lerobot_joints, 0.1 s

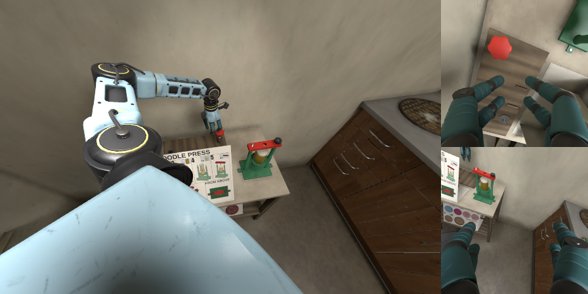R joints -1 59 29 110 -74 84 -154, 456 -334 453, 45 68 -58, 89 -33 31, 112, tips 19 -66 131, 19 66 131, -19 66 131, -19 -66 131. L joints 74 83 -96 95 -94 68 -88, 411 470 196, 0 0 -100, -19 -98 0, 30, tips 18 23 131, 19 -23 131, -19 -23 131, -19 23 131. Torso joints 864. Base. Head 49 54. Camera 101 55 754, 38 44 -81, 75 -66 0
{"right_j1.pos": -0.7, "right_j2.pos": 59.0, "right_j3.pos": 28.7, "right_j4.pos": 109.9, "right_j5.pos": -73.9, "right_j6.pos": 84.4, "right_j7.pos": -153.8, "right_grip.pos": 100, "right_thumb_x.pos": 18.6, "right_thumb_y.pos": -65.8, "right_thumb_z.pos": 131.2, "right_index_x.pos": 18.6, "right_index_y.pos": 65.7, "right_index_z.pos": 131.2, "right_middle_x.pos": -18.6, "right_middle_y.pos": 65.7, "right_middle_z.pos": 131.2, "right_ring_x.pos": -18.6, "right_ring_y.pos": -65.7, "right_ring_z.pos": 131.2, "left_j1.pos": 73.9, "left_j2.pos": 83.0, "left_j3.pos": -96.3, "left_j4.pos": 94.9, "left_j5.pos": -94.0, "left_j6.pos": 67.9, "left_j7.pos": -88.0, "left_grip.pos": 27, "left_thumb_x.pos": 18.2, "left_thumb_y.pos": 23.2, "left_thumb_z.pos": 130.8, "left_index_x.pos": 18.6, "left_index_y.pos": -23.0, "left_index_z.pos": 131.1, "left_middle_x.pos": -18.6, "left_middle_y.pos": -23.3, "left_middle_z.pos": 130.9, "left_ring_x.pos": -18.6, "left_ring_y.pos": 22.5, "left_ring_z.pos": 131.0, "t1.pos": 864.3, "forward.pos": 0.0, "left.pos": 0.0, "turn_left.pos": 0.0, "pan.pos": 48.7, "tilt.pos": 54.4}

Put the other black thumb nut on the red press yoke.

{"right_j1.pos": -0.7, "right_j2.pos": 59.0, "right_j3.pos": 28.7, "right_j4.pos": 109.9, "right_j5.pos": -74.0, "right_j6.pos": 84.4, "right_j7.pos": -153.7, "right_grip.pos": 100, "right_thumb_x.pos": 18.6, "right_thumb_y.pos": -65.8, "right_thumb_z.pos": 131.2, "right_index_x.pos": 18.6, "right_index_y.pos": 65.7, "right_index_z.pos": 131.2, "right_middle_x.pos": -18.6, "right_middle_y.pos": 65.7, "right_middle_z.pos": 131.2, "right_ring_x.pos": -18.6, "right_ring_y.pos": -65.7, "right_ring_z.pos": 131.2, "left_j1.pos": 70.4, "left_j2.pos": 89.4, "left_j3.pos": -98.1, "left_j4.pos": 96.2, "left_j5.pos": -93.7, "left_j6.pos": 62.8, "left_j7.pos": -80.4, "left_grip.pos": 27, "left_thumb_x.pos": 18.9, "left_thumb_y.pos": 23.7, "left_thumb_z.pos": 130.7, "left_index_x.pos": 18.6, "left_index_y.pos": -22.7, "left_index_z.pos": 130.6, "left_middle_x.pos": -18.6, "left_middle_y.pos": -23.6, "left_middle_z.pos": 130.9, "left_ring_x.pos": -18.6, "left_ring_y.pos": 22.5, "left_ring_z.pos": 130.8, "t1.pos": 864.3, "forward.pos": 0.0, "left.pos": 0.0, "turn_left.pos": 0.0, "pan.pos": 48.5, "tilt.pos": 54.4}
